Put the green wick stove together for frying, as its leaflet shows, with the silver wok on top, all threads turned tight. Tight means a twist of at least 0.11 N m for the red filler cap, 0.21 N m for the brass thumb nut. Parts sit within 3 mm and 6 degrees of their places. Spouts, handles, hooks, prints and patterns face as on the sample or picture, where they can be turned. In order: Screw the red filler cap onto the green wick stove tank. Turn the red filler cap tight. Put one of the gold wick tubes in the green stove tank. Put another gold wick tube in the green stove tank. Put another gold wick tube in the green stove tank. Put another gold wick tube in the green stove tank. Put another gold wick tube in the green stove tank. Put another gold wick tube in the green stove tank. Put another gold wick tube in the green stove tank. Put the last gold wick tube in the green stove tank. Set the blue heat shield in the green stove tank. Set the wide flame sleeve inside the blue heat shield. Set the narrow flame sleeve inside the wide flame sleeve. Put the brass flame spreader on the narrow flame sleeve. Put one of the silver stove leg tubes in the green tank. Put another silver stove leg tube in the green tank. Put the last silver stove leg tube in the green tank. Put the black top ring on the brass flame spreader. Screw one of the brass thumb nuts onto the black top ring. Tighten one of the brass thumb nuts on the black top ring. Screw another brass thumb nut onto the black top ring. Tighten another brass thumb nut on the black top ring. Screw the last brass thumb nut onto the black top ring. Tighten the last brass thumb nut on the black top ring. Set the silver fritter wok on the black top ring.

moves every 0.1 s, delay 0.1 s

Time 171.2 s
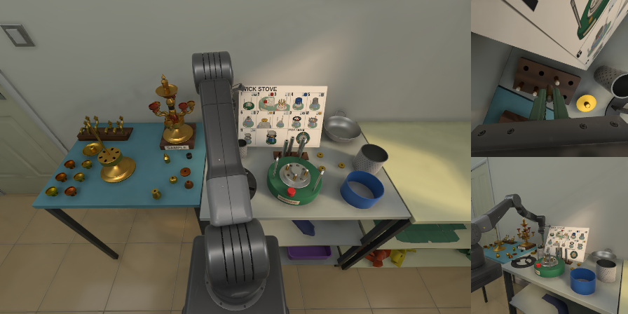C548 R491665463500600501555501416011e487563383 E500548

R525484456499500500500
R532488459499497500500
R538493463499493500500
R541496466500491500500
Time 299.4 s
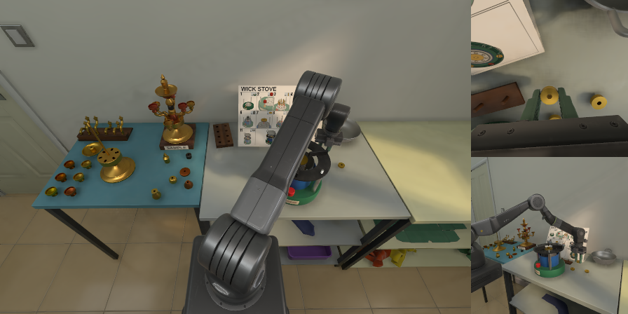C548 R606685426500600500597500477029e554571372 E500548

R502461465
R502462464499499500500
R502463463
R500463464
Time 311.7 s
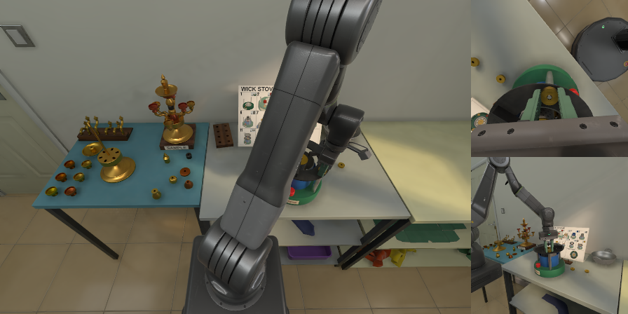C548 R580650369501600500433500426027e534519334 E500548

R499499499500552500500
R499499499500552500500
R499499499500552500500
R499499499500549500500
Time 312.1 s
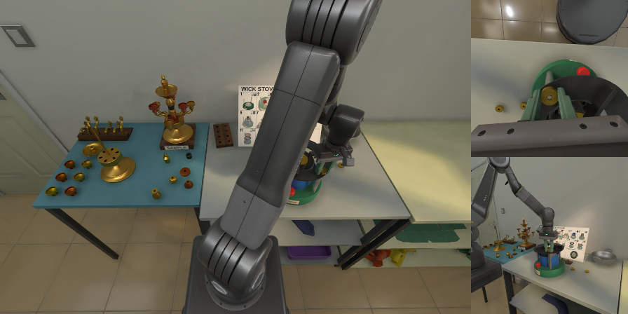C548 R580650369500600500400500495027e534519334 E500548

R499499499500530500500
R499499499500510500500
hold
hold
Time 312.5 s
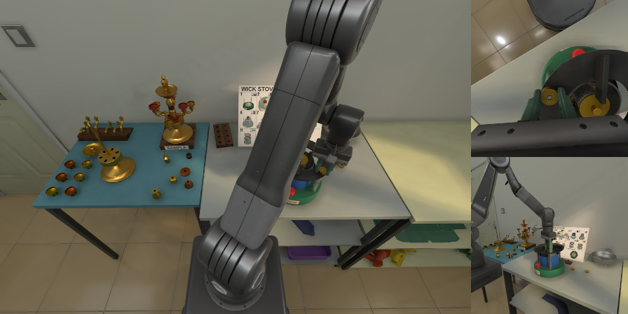C548 R580650369500600500408500540027e534519334 E500548

R499499499500500500511
hold
hold
hold
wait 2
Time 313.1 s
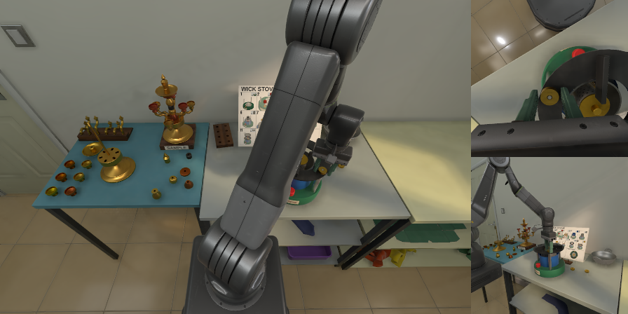C548 R580650369500600500408500540038e534519334 E500548

R499499499500488500500
R499499499500468500500
R499499499500454500500
R499499500500449500500
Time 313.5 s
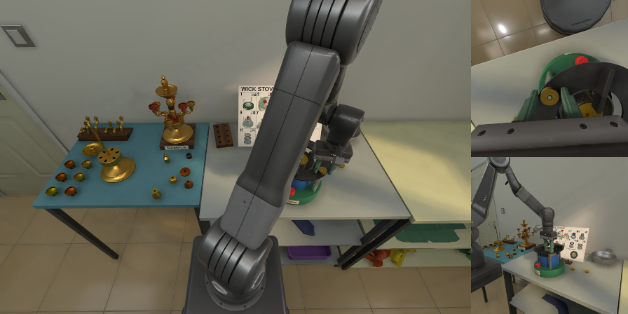C548 R580650369500600500400500510038e534519334 E500548

R499499500500448500500
R499499499500448500500
R499499499500448500500
R499499499500448500500
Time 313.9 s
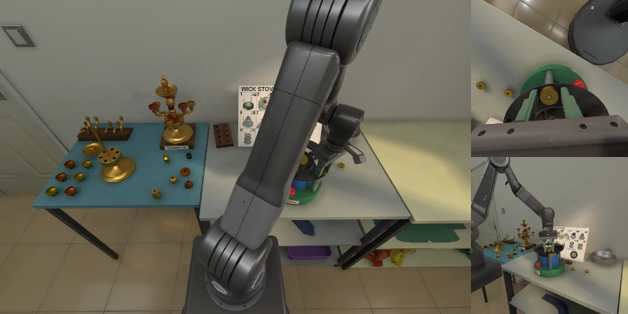C548 R580650369500600500423500436038e534519334 E500548

R499500499500448500500
R499500499500448500500
R499499499500448500500
R499499500500448500500
